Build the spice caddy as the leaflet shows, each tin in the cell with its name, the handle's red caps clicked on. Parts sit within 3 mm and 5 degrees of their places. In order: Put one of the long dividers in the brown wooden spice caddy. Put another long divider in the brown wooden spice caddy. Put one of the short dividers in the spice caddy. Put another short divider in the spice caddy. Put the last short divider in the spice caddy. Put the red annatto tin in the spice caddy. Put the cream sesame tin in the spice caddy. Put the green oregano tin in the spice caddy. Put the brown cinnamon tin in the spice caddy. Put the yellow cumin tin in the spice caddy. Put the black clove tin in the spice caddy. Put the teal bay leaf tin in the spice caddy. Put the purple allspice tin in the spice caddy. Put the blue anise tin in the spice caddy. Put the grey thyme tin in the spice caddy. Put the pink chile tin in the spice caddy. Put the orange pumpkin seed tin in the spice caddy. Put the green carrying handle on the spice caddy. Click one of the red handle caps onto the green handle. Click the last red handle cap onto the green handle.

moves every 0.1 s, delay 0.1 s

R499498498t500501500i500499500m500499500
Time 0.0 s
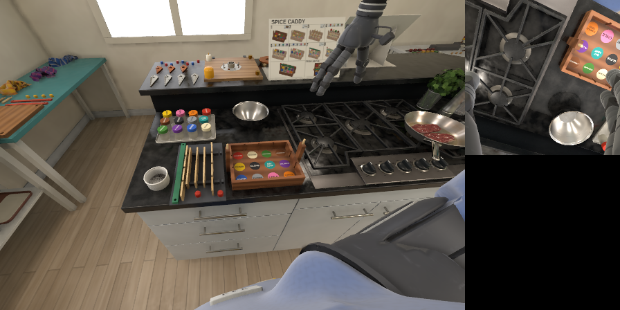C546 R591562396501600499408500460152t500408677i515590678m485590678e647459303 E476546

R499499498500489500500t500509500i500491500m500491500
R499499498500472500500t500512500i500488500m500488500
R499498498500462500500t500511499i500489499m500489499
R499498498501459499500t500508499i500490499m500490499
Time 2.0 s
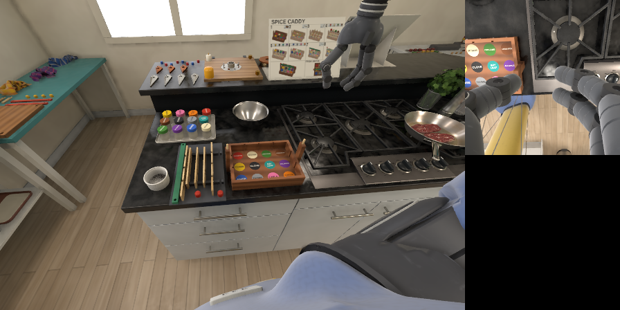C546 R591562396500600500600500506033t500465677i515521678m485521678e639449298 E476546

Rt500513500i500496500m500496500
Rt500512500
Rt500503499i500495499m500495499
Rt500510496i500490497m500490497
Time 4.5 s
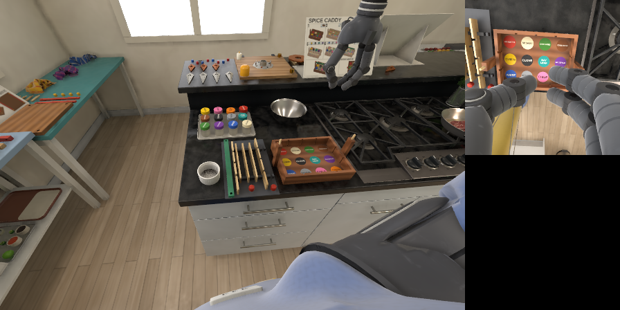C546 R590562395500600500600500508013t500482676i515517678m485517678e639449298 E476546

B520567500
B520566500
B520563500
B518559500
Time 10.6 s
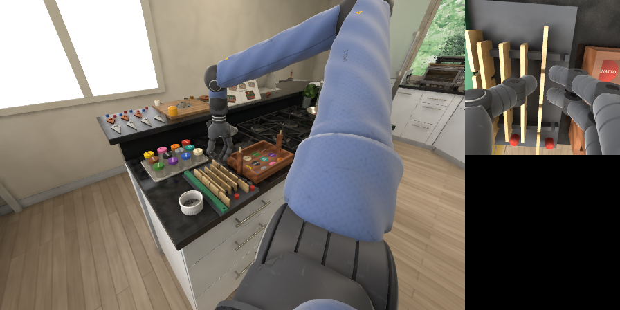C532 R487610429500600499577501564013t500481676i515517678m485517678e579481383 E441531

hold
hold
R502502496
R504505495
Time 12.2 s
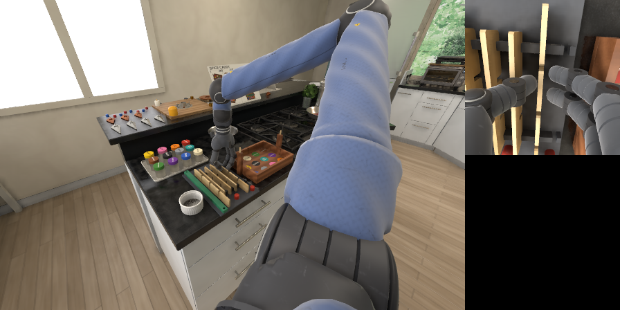C532 R491621426500600500577500564013t500481676i515517678m485517678e582487385 E441531

R499499498
Rt500505500i500495500m500495500
Rt500505500i500495500m500494500
Rt500499500i500494500m500499500
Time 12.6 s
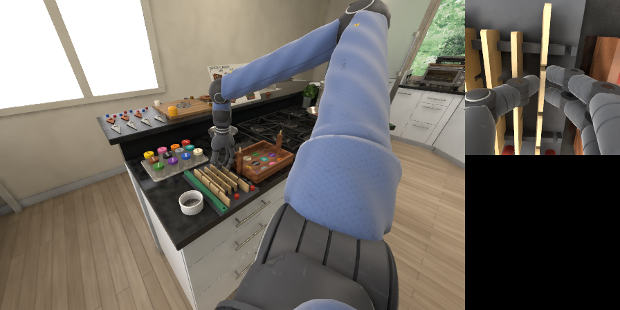C532 R491621425500600500577500564004t500486677i515513678m485512678e582487385 E441531

R500498498t500505498i500496498m500496498
Rt500515492i500489494m500489494
Rt500525487i500484491m500482491
Rt500526486i500482491m500481491
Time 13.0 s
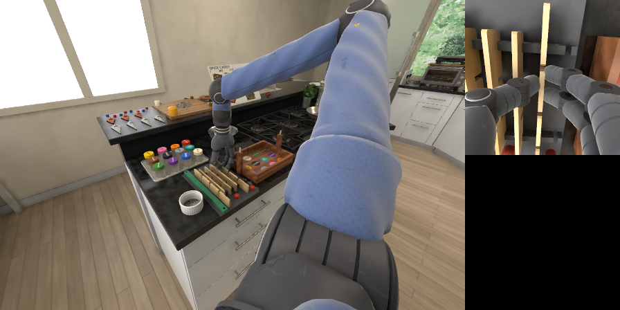C532 R490621425500600500577500564001t500487676i515510678m485510678e582487385 E441531

R500497499i500482491
R500493499t500524487
R500487498
R501478498
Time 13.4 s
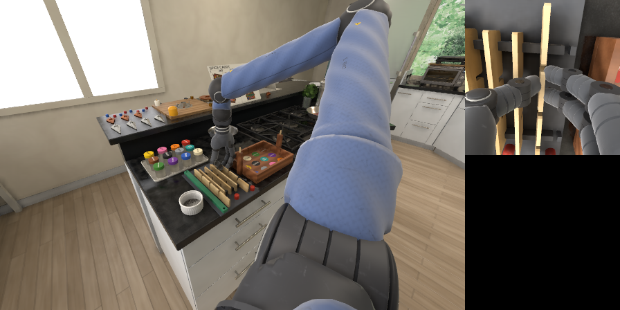C532 R490619425500600500577500564000t500488676i515510677m485510677e582487385 E441531

R501469498
R500460499
R500451499
R502445501500502499500
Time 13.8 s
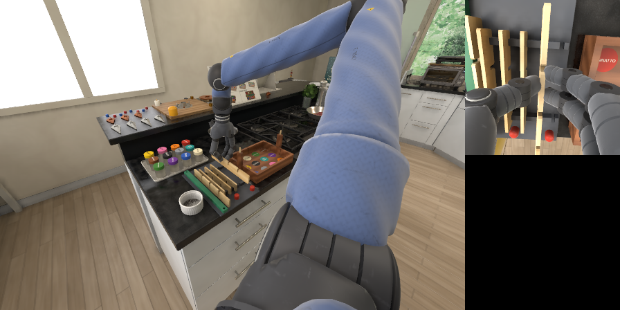C532 R491602425499600500577500564000t500488676i515510677m485510677e583477378 E441531

R507442504500505499500
R518449512499513499500
R533463523499525499500
R542477531499535499500
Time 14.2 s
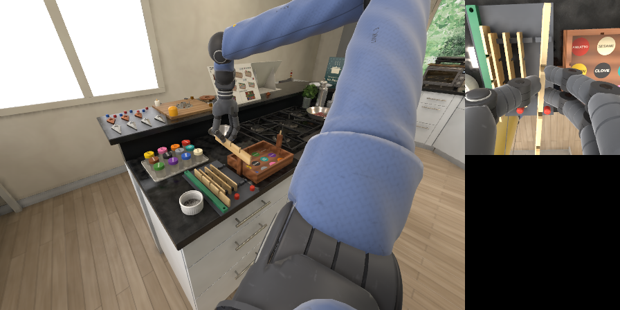C531 R499581431500600500589500546000t500488676i515510677m485510677e587468369 E441531

R544487532499539498500e502492492
R542492530499540498500e497492495
R539491529500541497500e496494497
R541492529500541497500e493494499
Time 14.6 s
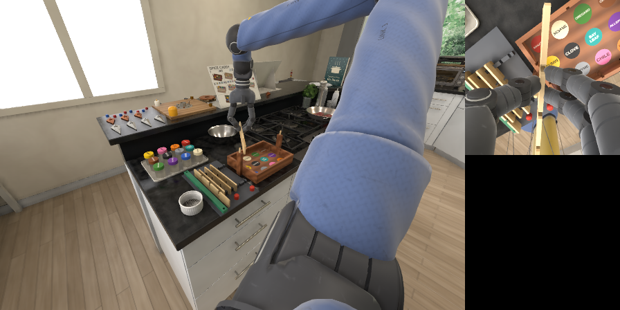C532 R516577445501600497599498488000t500488676i515510677m485510677e588466365 E441531

R542491530500541497500e494499503
R544495531500539497500e496505508
R546502533500537497500e490503509
R539517527501529497500e494510513
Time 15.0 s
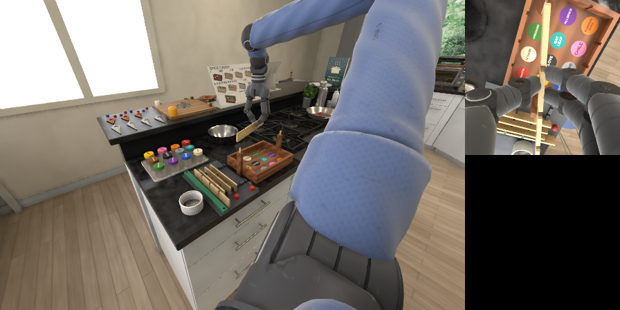C532 R533575457502600495579495439000t500488676i515510677m485510677e587465365 E441531

R524537516501516498500
R511548507501507499500
R504547501
R500539498
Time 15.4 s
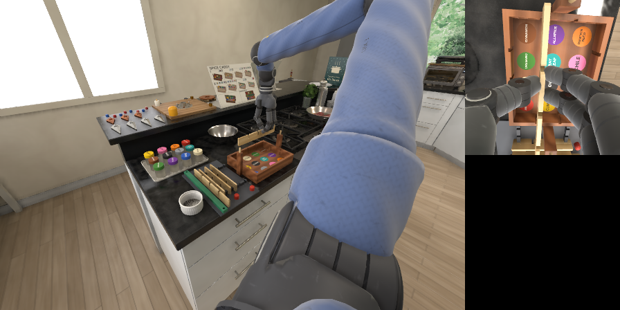C532 R542591464503600495563494423000t500488676i515510677m485510677e588472371 E441531

R500530497
R499520498
R500512498
R501505498
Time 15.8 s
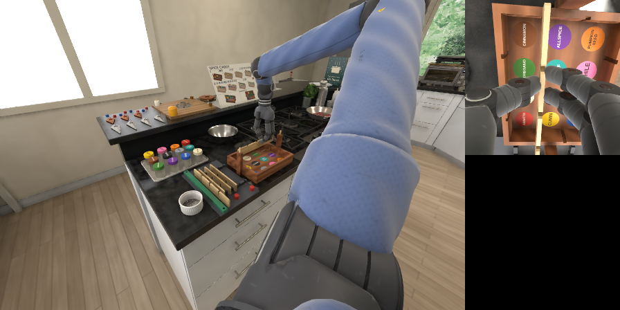C532 R542604464504600495564494423000t500488676i515510677m485510677e591480375 E441531

R500501498
hold
hold
hold
R500505497
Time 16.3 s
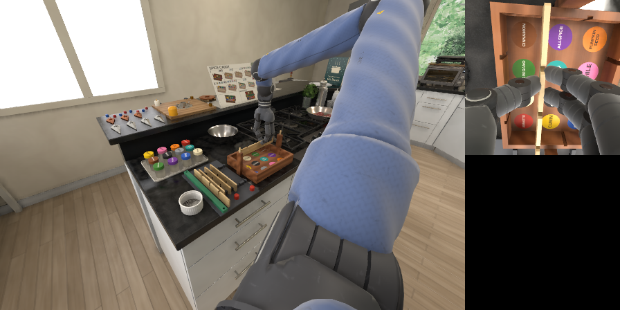C532 R542605464504600496564494423000t500488676i515510677m485510677e591481375 E441531

R499511496
R499510497
R500505499
R500504499
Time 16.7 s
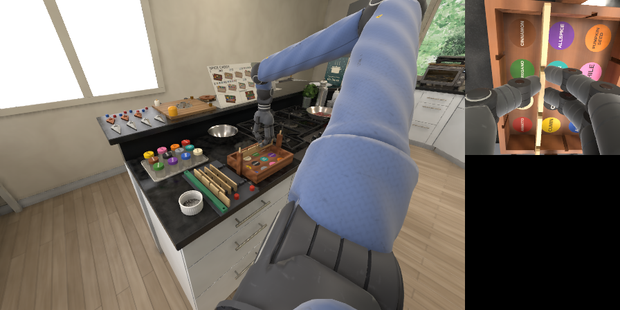C532 R542609463504600495564494423000t500488676i515510677m485510677e592483377 E441531

R500504498
R501502498
hold
hold
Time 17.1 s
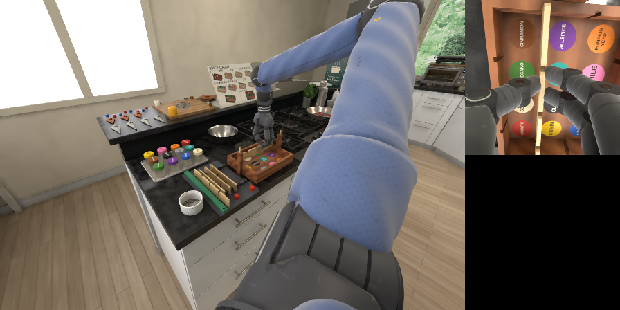C532 R542611463504600496564494423000t500488676i515510677m485510677e592484377 E441531

hold
R500505498
R500512498501500499500
R500516499
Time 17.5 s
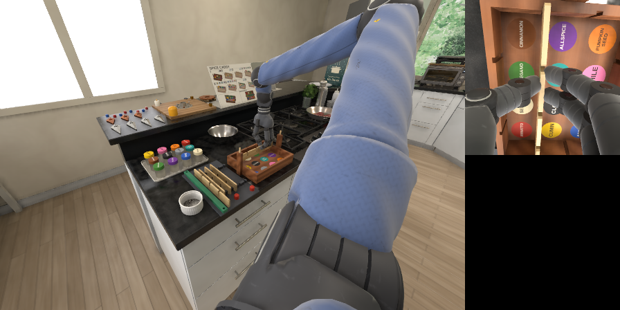C532 R542614463505600496564494423000t500488676i515510677m485510677e592485378 E441531

R500514499
R500510498
R500505498
R500501498
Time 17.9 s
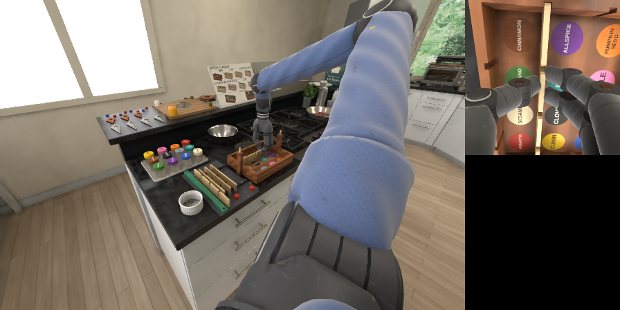C532 R542619463505600496564494423000t500488676i515510677m485510677e592488379 E441531

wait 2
Rt500518491i500486494m500485494
R500498498t500506497i500495498m500495498
Rt500499500i500501500m500501500
R501497499t500498500i500502500m500502500
R501491499t500497500i500503500m500503500
R500483498i500503500m500503500
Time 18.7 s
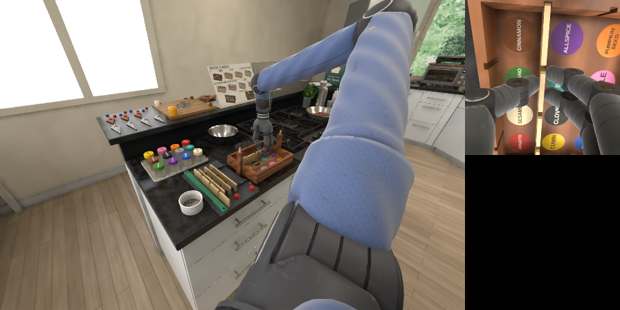C532 R542618463505600496564494423005t500485676i515513678m485513678e592487379 E441531

R498473495
R496467490500502500500t500499500i500502500m500503500
R489465479500507500500t500499500i500502500
R483466468500512500500t500498500
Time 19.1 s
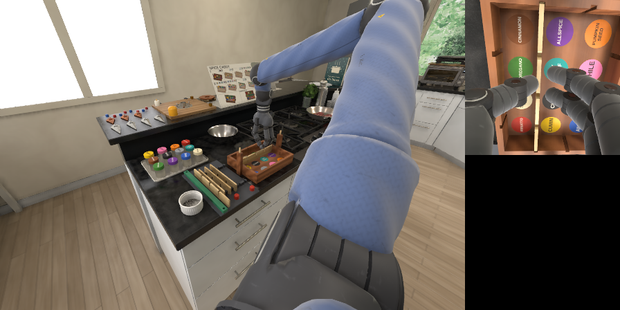C532 R540608460505600496562494421009t500483676i515515678m485515678e592482376 E441531

R477471458500518500500
R473477451500523500500i500501500
R471482447500527500500
R471486447500529500500e507495490
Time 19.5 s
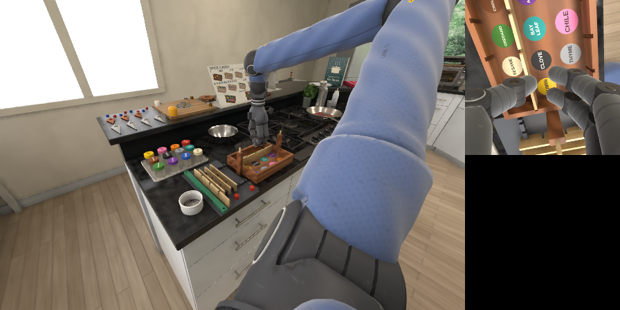C532 R528596439504600497531496405012t500482676i515517678m485516678e600478367 E441531

R472488448499530500500e501488489
R472488448499530501500t500500501e504495492
R471488448500531501500e510504495
R471488447500532501500e510508499
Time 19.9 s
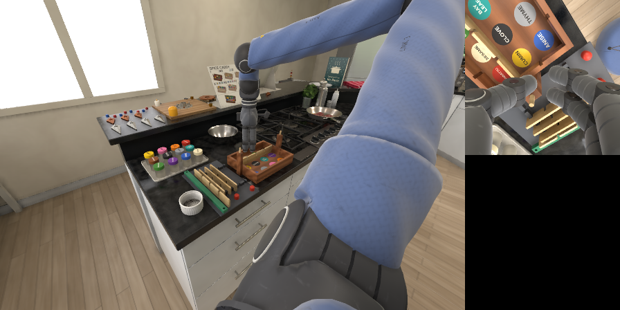C531 R518592421503600497492498400013t500481676i515517678m485516678e602474363 E441531

R471488446500532501500e507508501
R470489445500531501500e504505502
R470496445499529502500e494490496
R470506446499527502500e489488499
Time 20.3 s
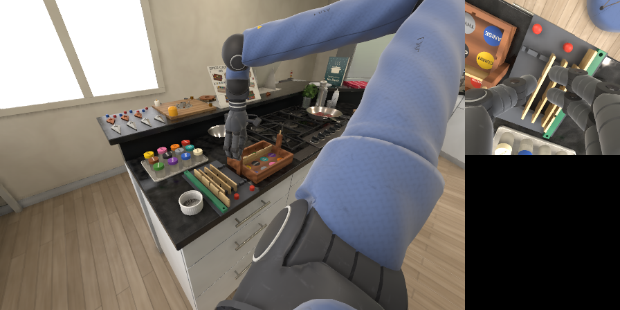C532 R503588395501600500443500418013t500482677i515517678m485516678e602473360 E441531

R475521452499523501500
R480535462499518501500
R487542475499511502500
R493541485
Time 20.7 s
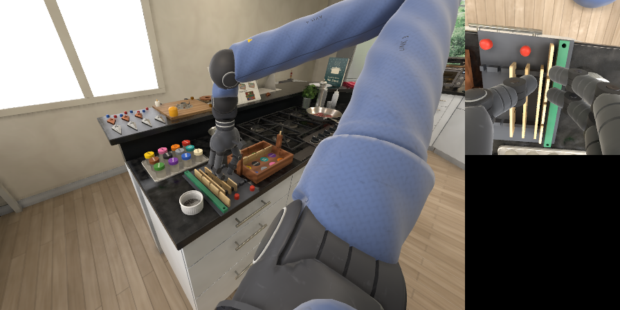C531 R495601380501600500424501436013t500482677i515517678m485516678e596477370 E441531

R497534491499501501500
R498526494
R498517496
R499509497
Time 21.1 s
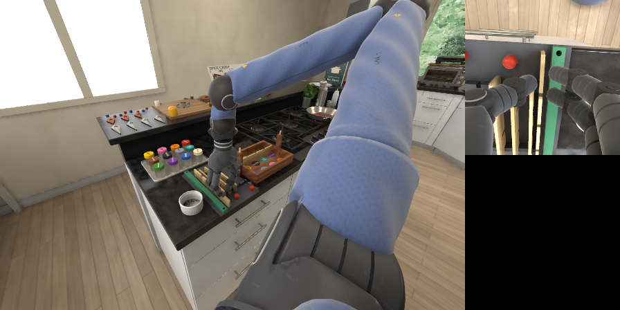C532 R493614378500600499423500436013t500482677i515517678m485516678e593485377 E441531

R500504498
hold
hold
hold
R499509500501500500500
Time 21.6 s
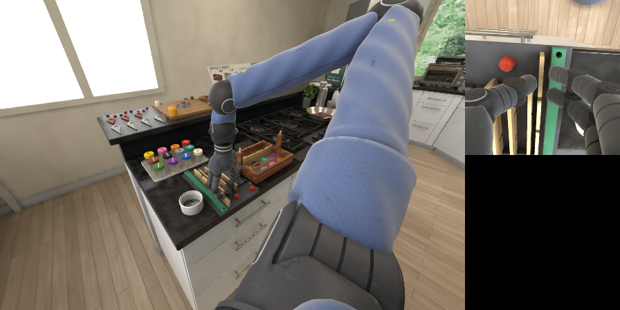C531 R493615378500600499423500436013t500482677i515517678m485516678e593486378 E441531

R499518501e495511510
R499514500
hold
hold
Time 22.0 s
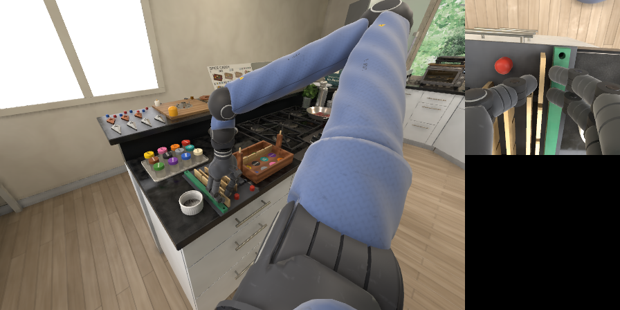C532 R493621378500600500423500436013t500482677i515517678m485516678e591489381 E441531

hold
R501498499t500505500i500496500m500496500
R501499500t500506500i500495500
Rt500506500m500496500
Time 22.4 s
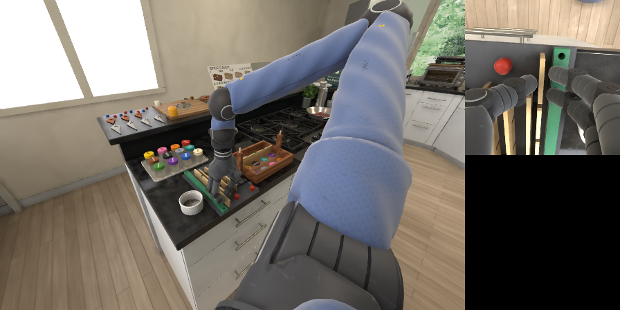C531 R493620378500600500423500436008t500484677i515515678m485515678e592489381 E441531

Rt500506500i500495500m500495500
Rt500501499i500499500m500500501
Rt500510495i500493497m500493497
Rt500519490i500485493m500485493
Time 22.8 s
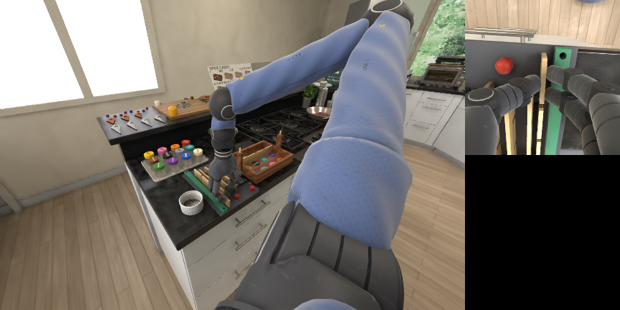C531 R493620378500600500423500436003t500487677i515513679m485513679e592489381 E441531

Rt500526486i500480490m500480490
R500497499
R500496499
R500490499m500480491
